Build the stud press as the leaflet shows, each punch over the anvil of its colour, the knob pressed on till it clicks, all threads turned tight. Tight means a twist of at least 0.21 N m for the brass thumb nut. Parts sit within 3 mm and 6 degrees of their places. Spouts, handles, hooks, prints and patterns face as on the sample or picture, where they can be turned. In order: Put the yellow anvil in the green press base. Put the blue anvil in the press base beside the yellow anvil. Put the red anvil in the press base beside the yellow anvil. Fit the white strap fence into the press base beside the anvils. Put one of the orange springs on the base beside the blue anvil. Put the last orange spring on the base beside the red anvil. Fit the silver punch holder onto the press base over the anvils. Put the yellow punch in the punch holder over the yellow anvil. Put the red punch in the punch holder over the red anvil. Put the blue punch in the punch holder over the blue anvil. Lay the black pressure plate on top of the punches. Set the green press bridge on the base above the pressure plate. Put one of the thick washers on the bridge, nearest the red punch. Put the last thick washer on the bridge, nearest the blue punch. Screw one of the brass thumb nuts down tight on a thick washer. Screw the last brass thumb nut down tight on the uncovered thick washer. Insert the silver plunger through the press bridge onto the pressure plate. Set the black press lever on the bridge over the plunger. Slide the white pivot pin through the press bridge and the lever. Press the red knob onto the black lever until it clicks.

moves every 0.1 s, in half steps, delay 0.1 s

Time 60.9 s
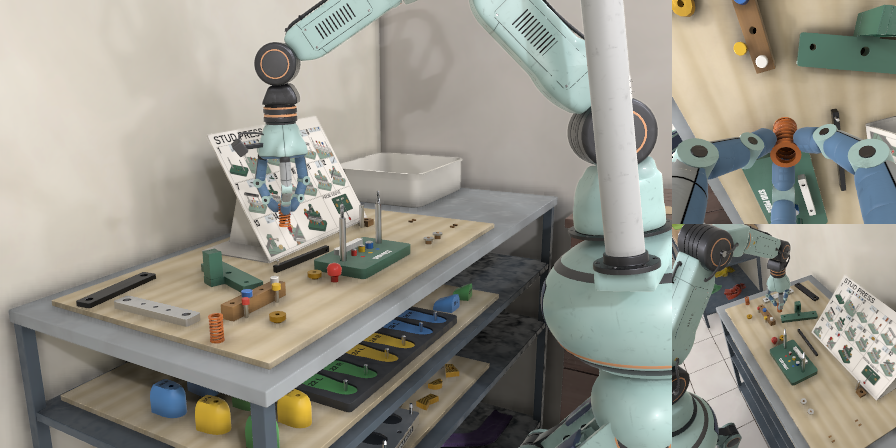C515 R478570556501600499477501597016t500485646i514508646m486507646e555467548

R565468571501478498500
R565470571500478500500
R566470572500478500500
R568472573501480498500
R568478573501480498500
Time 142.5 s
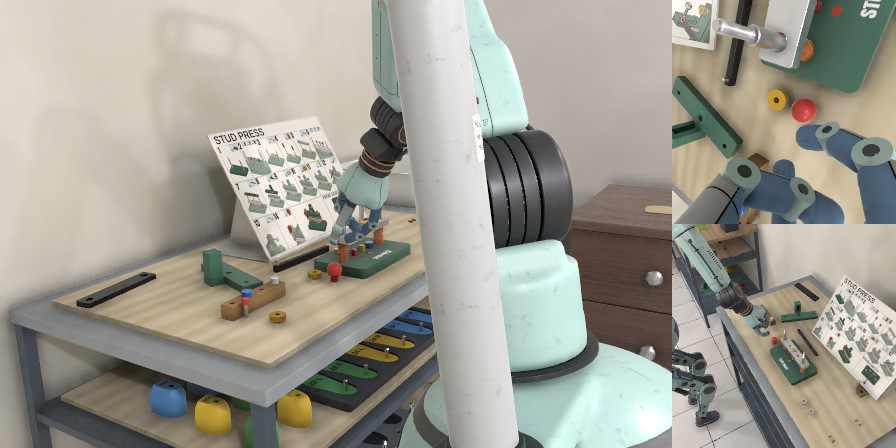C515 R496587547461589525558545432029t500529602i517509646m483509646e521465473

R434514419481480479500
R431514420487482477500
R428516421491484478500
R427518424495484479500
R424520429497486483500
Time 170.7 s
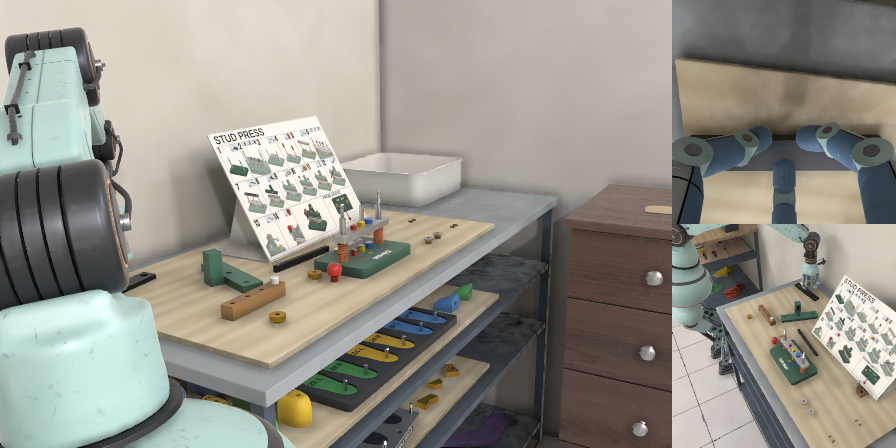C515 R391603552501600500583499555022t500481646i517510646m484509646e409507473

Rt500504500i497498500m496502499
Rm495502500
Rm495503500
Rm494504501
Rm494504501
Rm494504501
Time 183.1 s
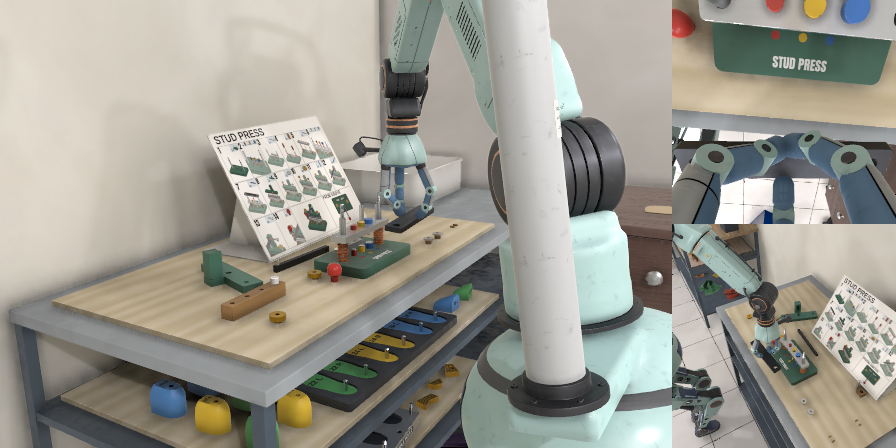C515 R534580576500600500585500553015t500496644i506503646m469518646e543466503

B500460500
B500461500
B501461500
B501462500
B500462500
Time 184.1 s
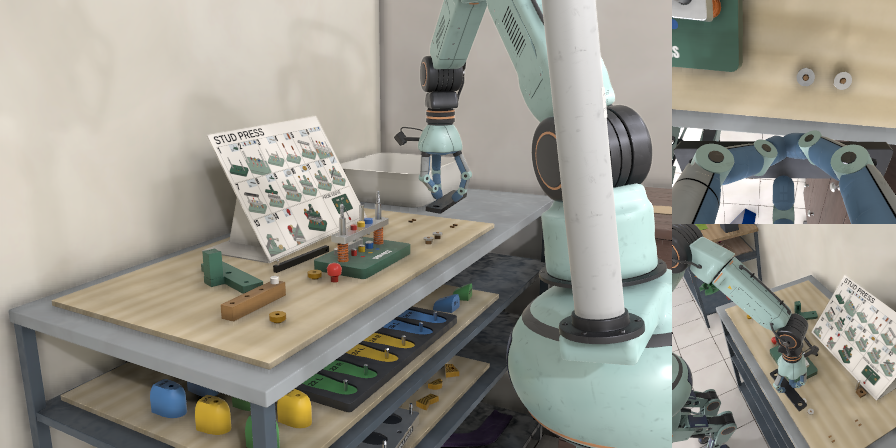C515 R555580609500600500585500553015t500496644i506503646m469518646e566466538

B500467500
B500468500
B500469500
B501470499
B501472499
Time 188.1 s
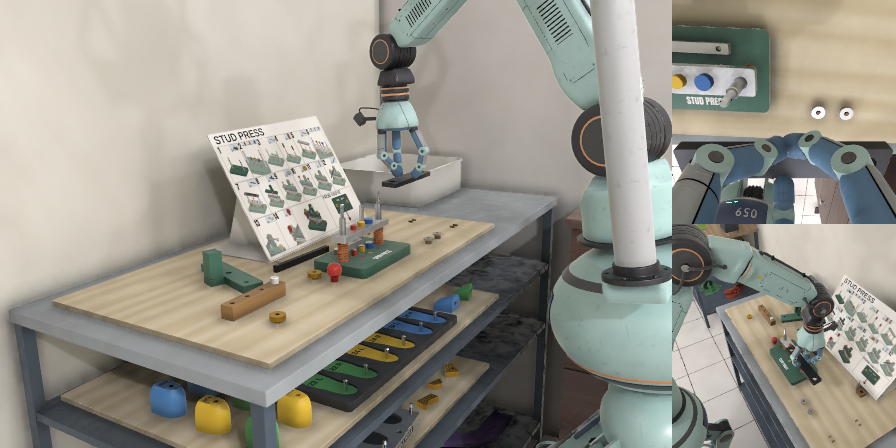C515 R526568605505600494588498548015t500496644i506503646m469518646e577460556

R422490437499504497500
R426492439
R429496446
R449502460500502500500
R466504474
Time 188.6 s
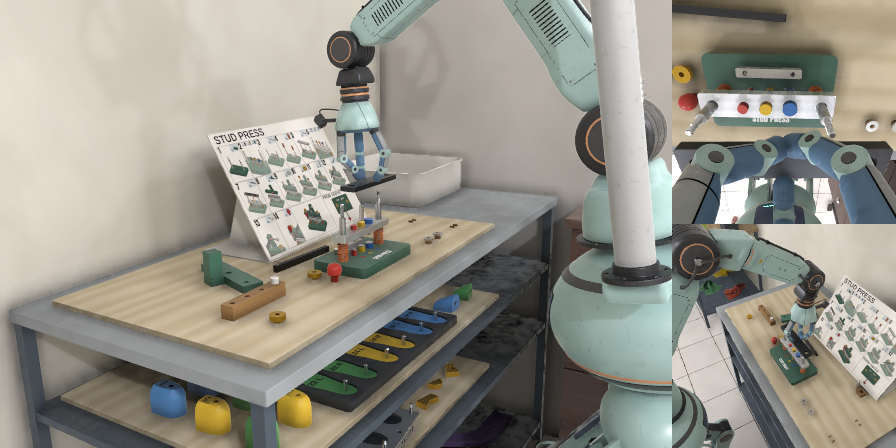C515 R508567591507600495589496546015t500496644i506503646m469518646e569463552

R482502486
hold
hold
R502498501
hold
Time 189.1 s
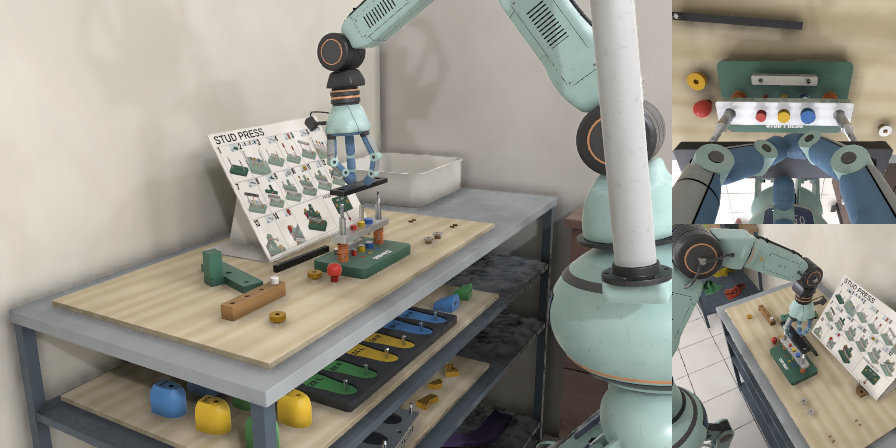C515 R506568590506600495589497546015t500496644i506503646m469518646e568463552

R500502500
R500508500499500497500
R500512500
R500510500501500498500
R501510498501500498500
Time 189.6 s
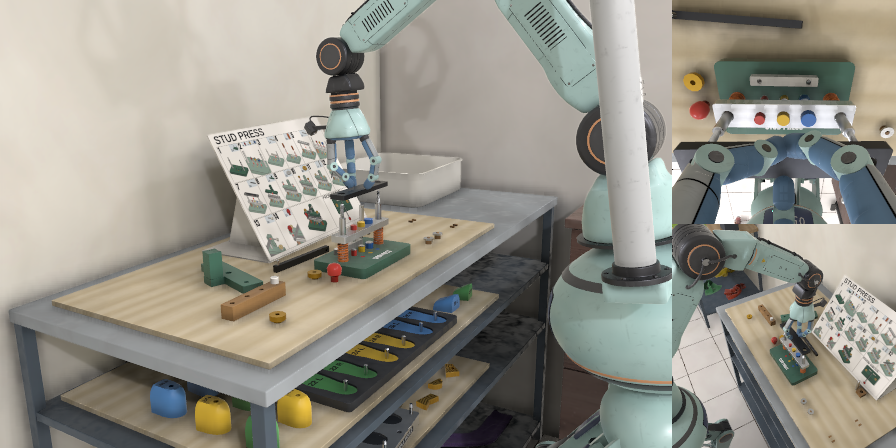C515 R506571590508600495589495546015t500496644i506503646m469518646e566464553

R501508498499500497500
R500504500
hold
hold
R503508499501500498500
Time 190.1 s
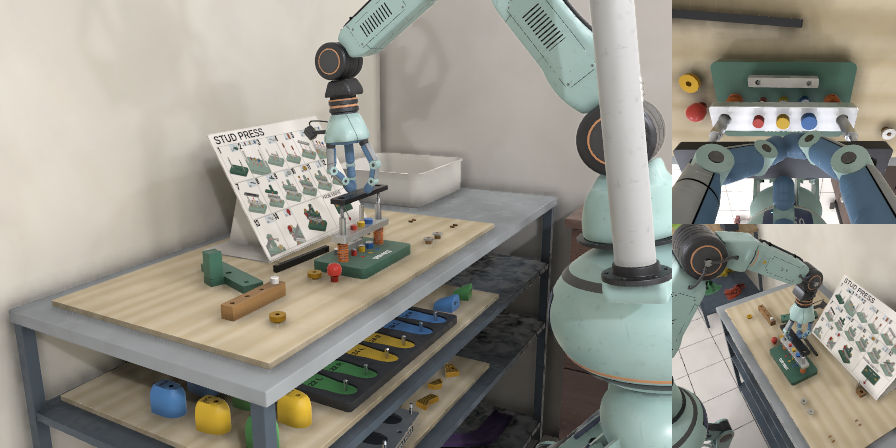C515 R506572590509599495589495546015t500496644i506503646m469518646e565465553

R501520498
R500526500501502498500
R500524500
R500520500
R500514500
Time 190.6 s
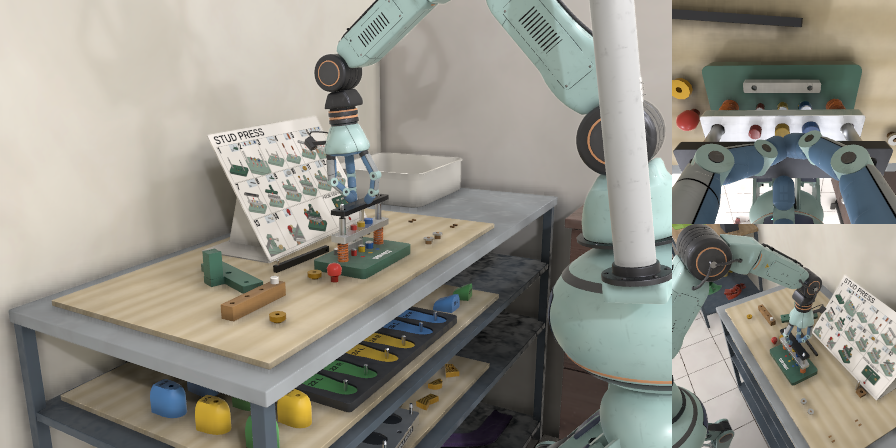C515 R506579590510599495589494545015t500496644i506503646m469518646e563467555

R502514501
R502514501
R500516500t500530476
R500520500
R500518500
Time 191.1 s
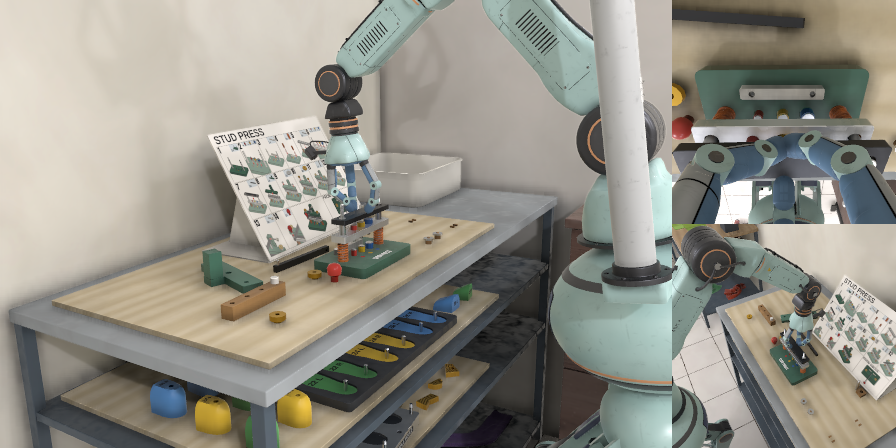C515 R507584590510599495589494545015t500496644i506503646m469518646e561469556

R500512500
hold
hold
R502502501t500513491i475485477m525486489
Rt500484501i507504499m483510499
Rt500480503i510506500m482510500
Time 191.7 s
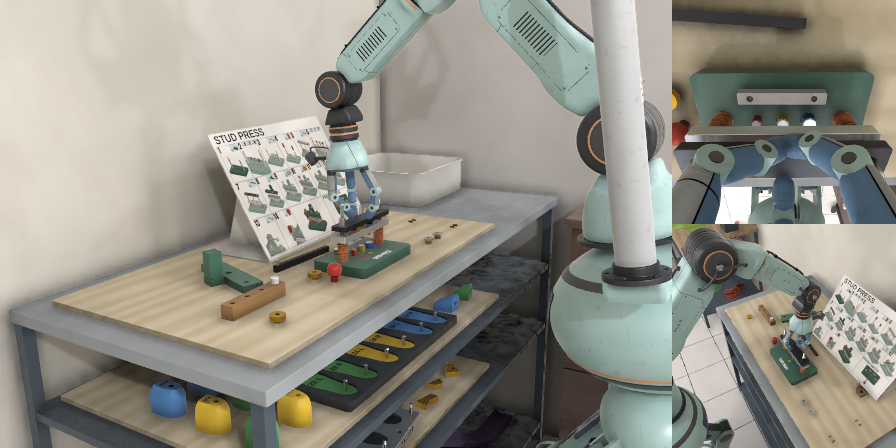C515 R507586590510599495589493545017t500494644i506503645m469518645e560470556

R500500500t500478504i510507500m481512500
Rt500475503i513508502m492505500
Rt500475501i514508502m503499500
Rt500476499m506496500
Rm506496501
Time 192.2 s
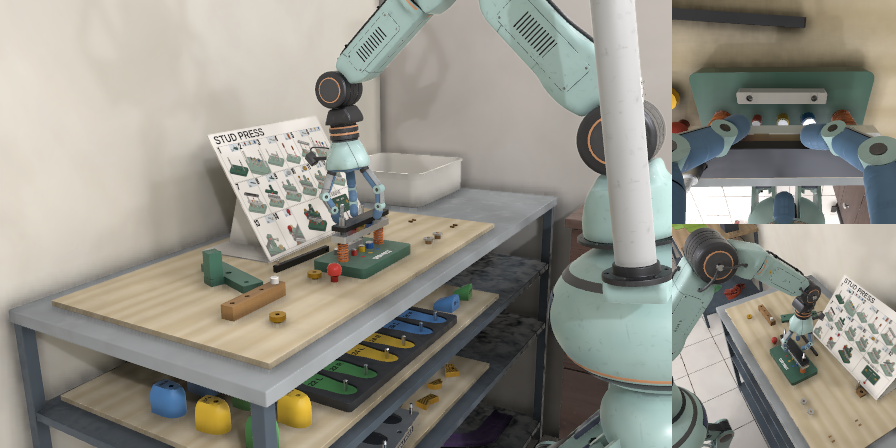C515 R507586590510599495589493545069t500452647i525514647m456525646e560470556

hold
hold
hold
R500480500m501500500
R496462498500496500500
R484456492499480502500
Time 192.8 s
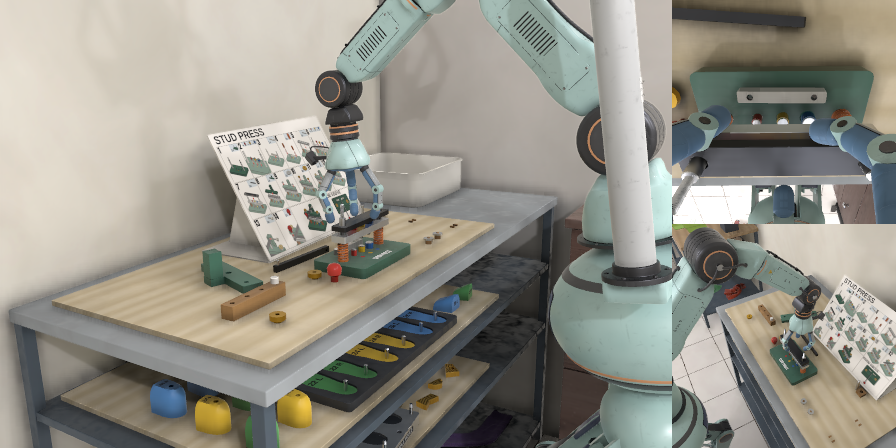C515 R506581590510599495589494546071t500448647i526515647m459524647e562468555

R472462485497462501500
R462474483496450503500
R456486480496446503500
R456496480496446503500
R458502481496446503500
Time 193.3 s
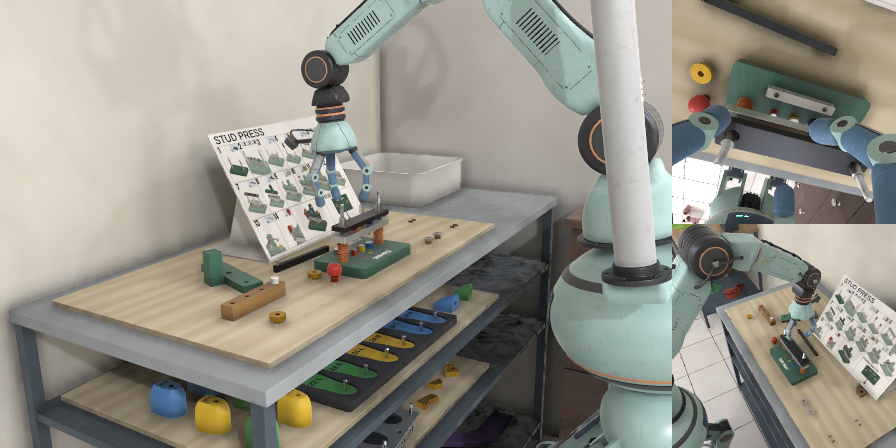C515 R496575585509599497560497580071t500448647i526515647m459524647e559470553

R462506483497446505500
R464508484497446505500
R465508484496446503500
R465510484496448503500
R468512484496446503500
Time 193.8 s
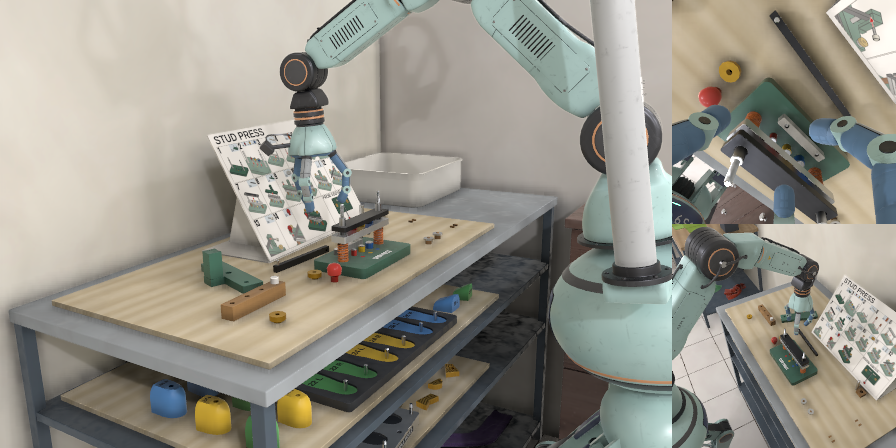C515 R486577581508600498512501599071t500448647i526515647m459524647e553474552

R468510484498446504500
R469512486498446504500
R469512486498446504500
R469512486496446503500
R469512486496446503500
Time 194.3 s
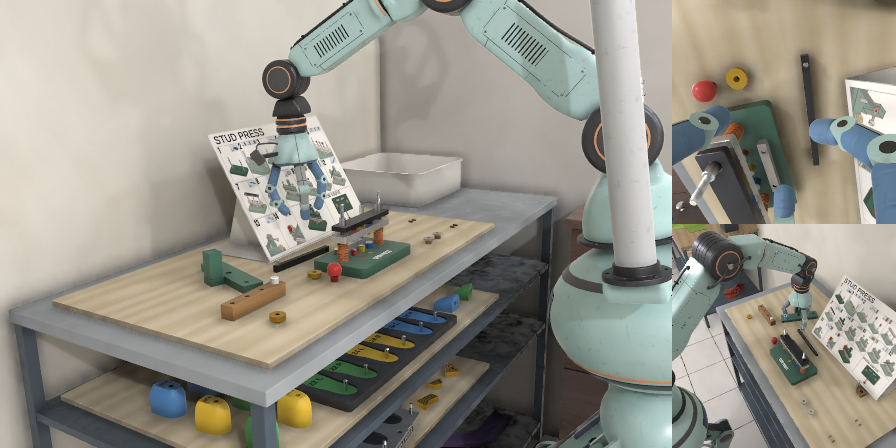C515 R477581577506600499461504592071t500448647i526515647m459524647e547479550

R471514487498446504500
R471514487498446504500
R470514484499446502500
R469514486499446502500
R471516487498448504500
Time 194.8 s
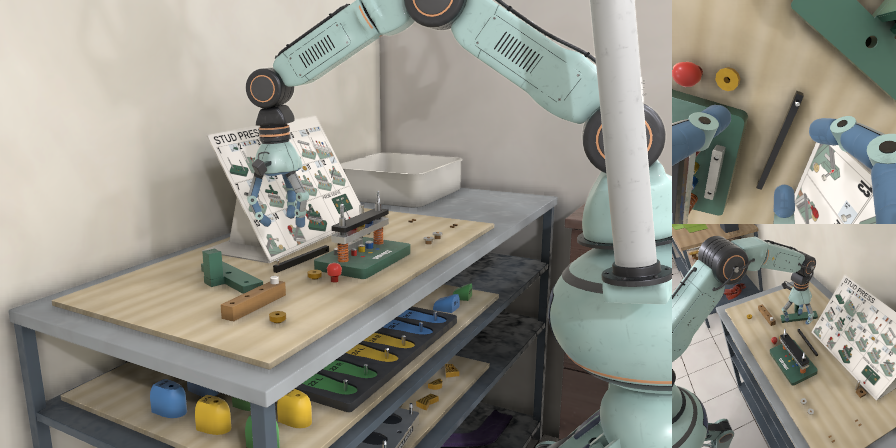C515 R469585573505600499420504560071t500448647i526515647m459524647e542485549

R470516484498448504500
R470516484499446502500
R469516486499446502500
R469518486499446502500
R467518485499446502500
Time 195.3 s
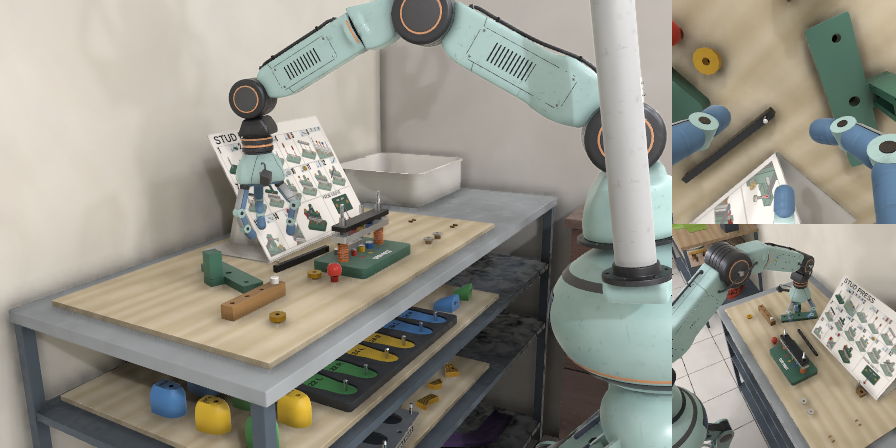C515 R460589569503600500401503514071t500448647i526515647m459524647e536492548

R465520484499446502500
R465522484500446504500
R464524482500446504500
R463524481499446502500
R460528482500448500500
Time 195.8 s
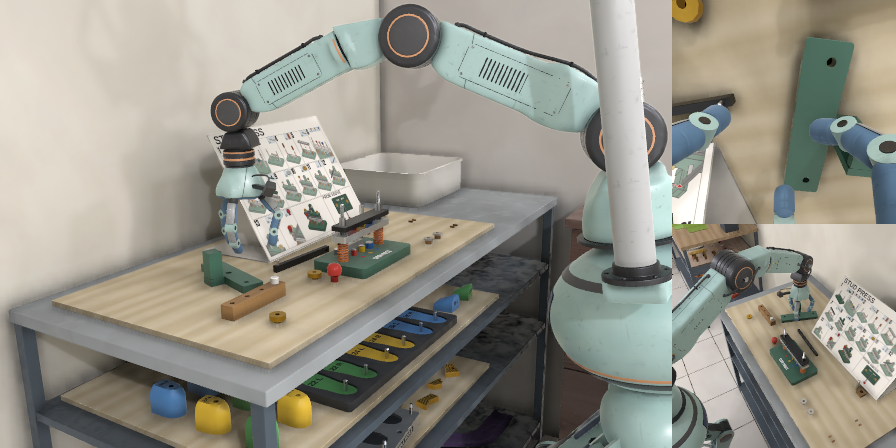C515 R451595565501600500407501463071t500448647i526515647m459524647e530503546

R459532483501454503500
R465532484501468503500
R475526487499484502500
R488516494
hold
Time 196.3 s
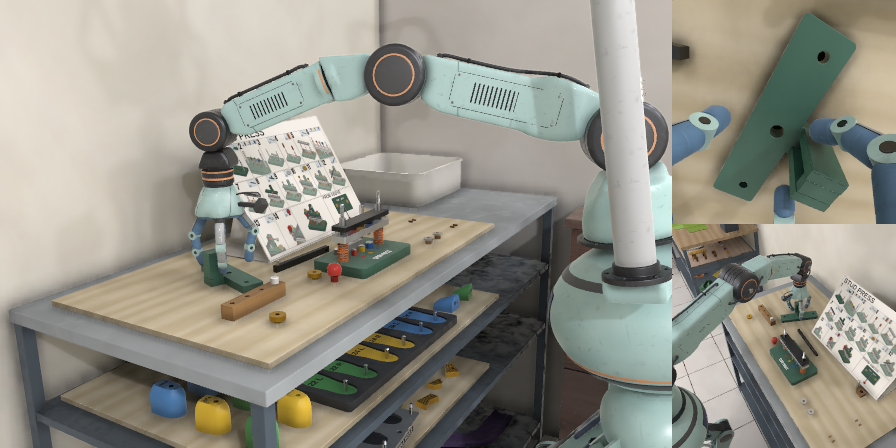C515 R443603561501600500420501440071t500448647i526515647m459524647e525516544

hold
hold
Rm515491500
hold
hold
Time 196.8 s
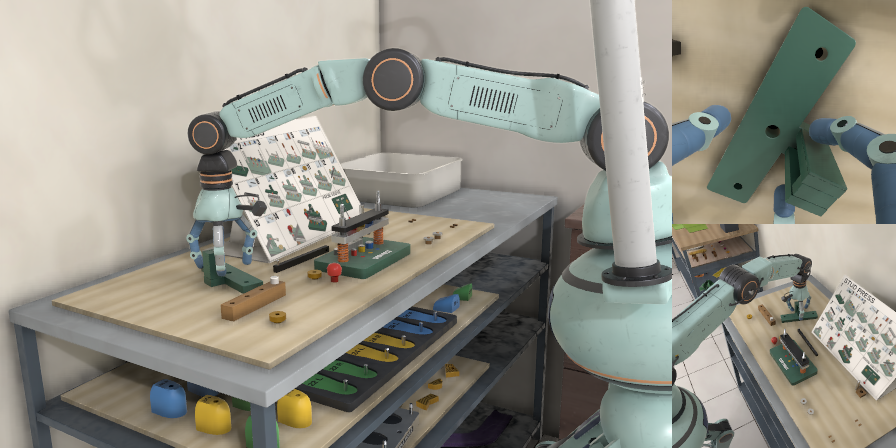C515 R443602561500600500420500441066t500448647i526515647m465520647e525516544

hold
hold
hold
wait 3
R500510500
R500522500502502501500
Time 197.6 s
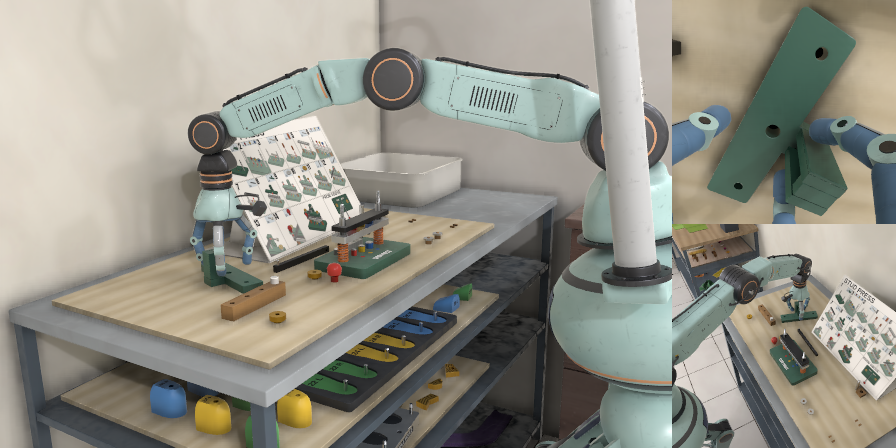C515 R443603561500600500419500441059t500448647i526515647m474515647e525517544

R500526500
R501522498
R501512498
R500504500
hold
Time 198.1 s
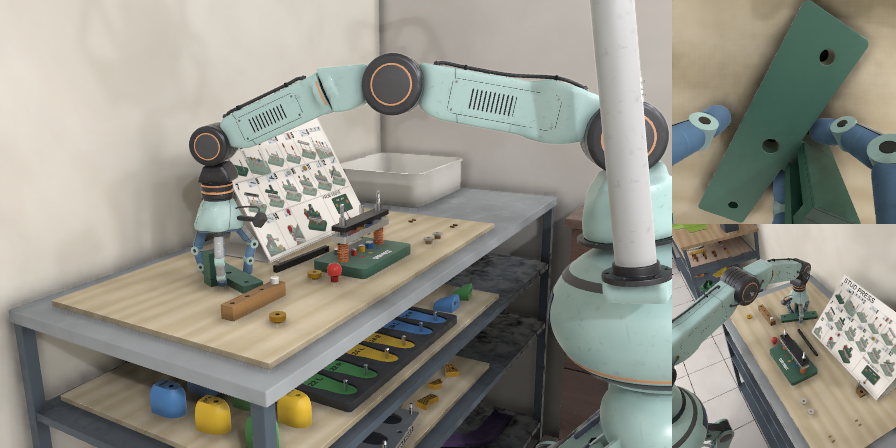C515 R443608561500600501419500441059t500448647i526515647m474515647e524518544

R500500500
Rt500505500i495497500m505497500
R500502500
R500504500t500505500
Rt500505500i495497500m505497500
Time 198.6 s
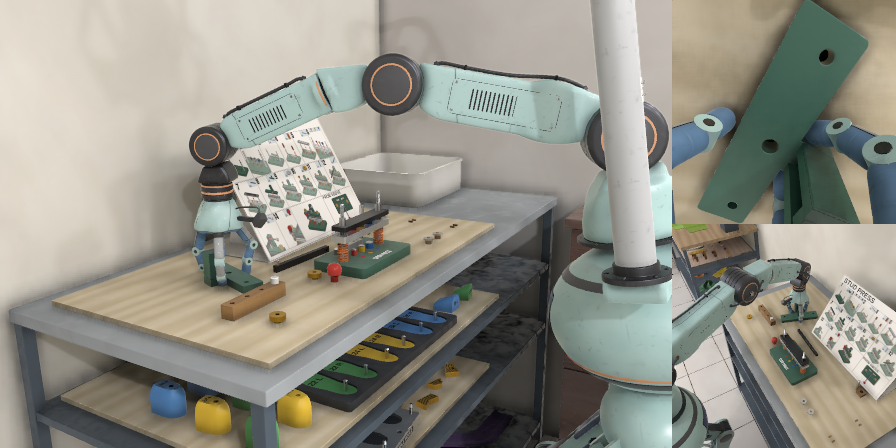C515 R443608561500600501419500441051t500452647i523513647m478513647e524518544

Rt500505500m505497500
Rt500505500i498499500m501500500
Rt500506499i492496496m508495496
R501504503t500519496i477487487m523487487
R500492500t500530490i465480475m535480474
R500480500t500533488i463479472m537478471
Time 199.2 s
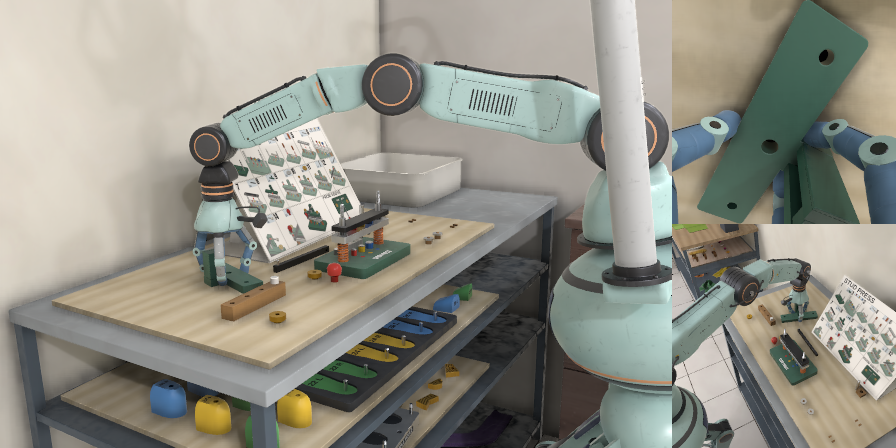C515 R443608561500600501419500441043t500457646i520511646m481511646e524518544

R500474500
R500476500
R500482500
hold
R500496500
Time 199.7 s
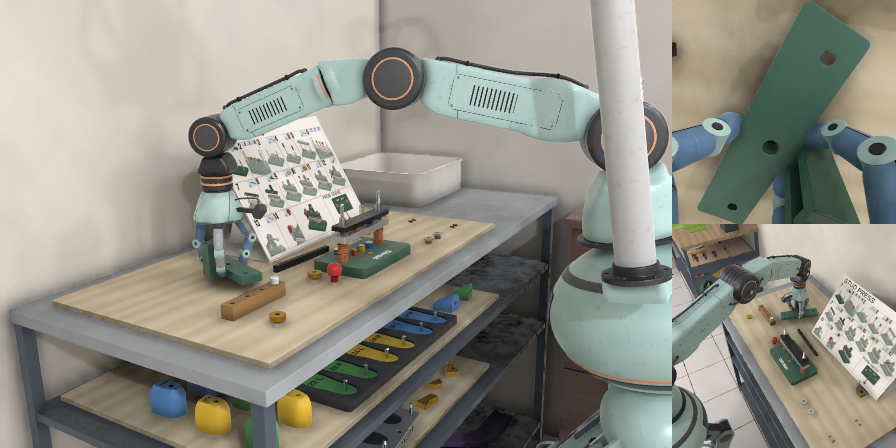C515 R443603561500600501419500441042t500458646i520511646m481511646e525515544

hold
R500494500
R504476500500502500500
R512456504500506500500
R529436513500518500500
R546426519500530500500
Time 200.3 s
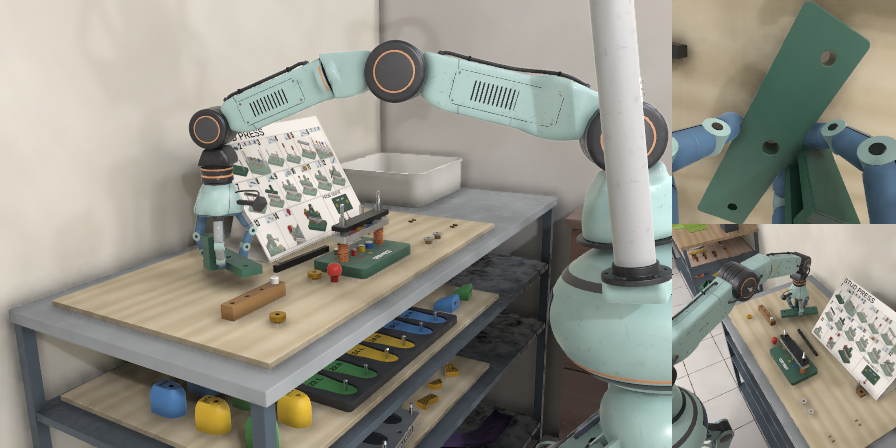C515 R446595562500600501415500447042t500458646i520511646m481511646e528507544

R561426525500538500500
R572434530500542500500i463481473
R579444534499546497500
R581450535499550497500
R585454537499552497500
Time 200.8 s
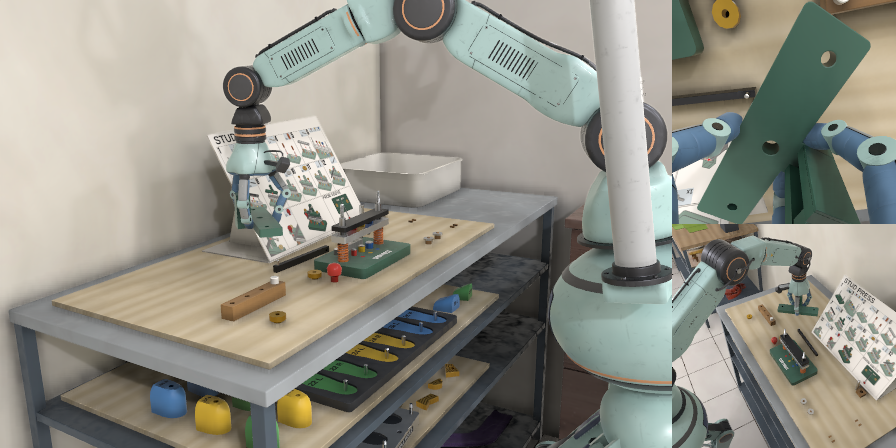C515 R465578571500600501401500486042t500458646i520512646m481511646e543482547

R587458536500552500500
R590464539501552498500
R592470540499552497500
R592476540499550497500
R591480538501544498500
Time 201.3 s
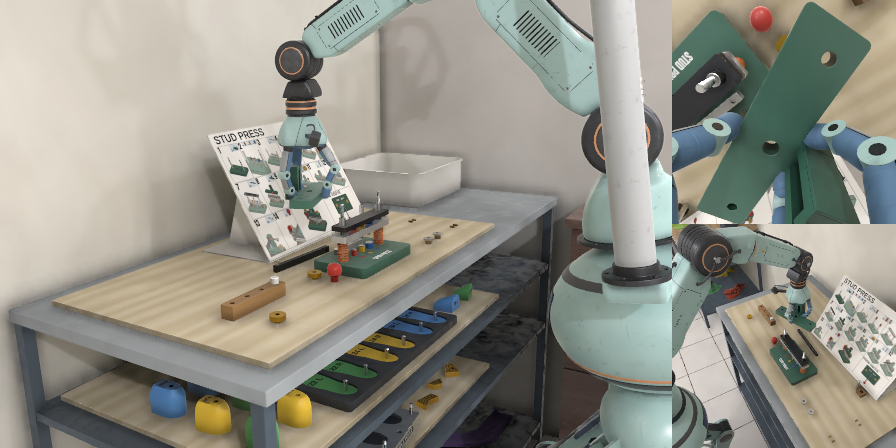C515 R487570580500600501405500530042t500458646i520512646m481511646e561466549

R589490537501538498500
R581500535501532498500m537479472
R557514525500520500500
R533520515
R512514506
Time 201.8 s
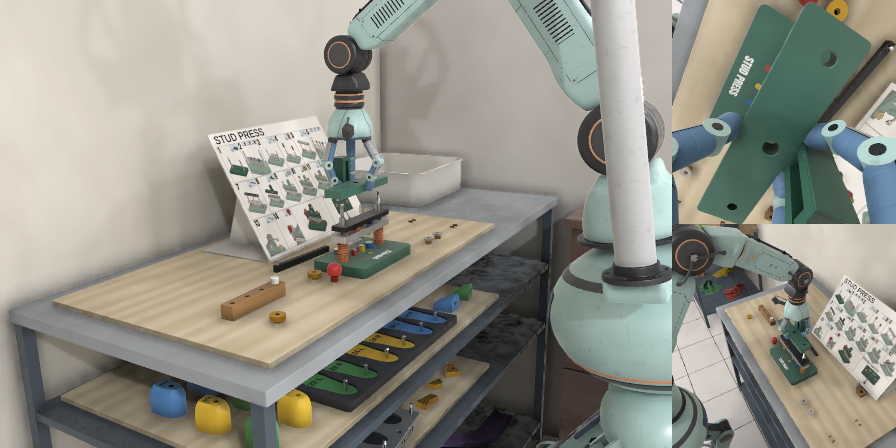C515 R508571588500600501417500556042t500459646i520512646m481512646e571460549

R504504502499500497500
hold
hold
R500500500
R498504499
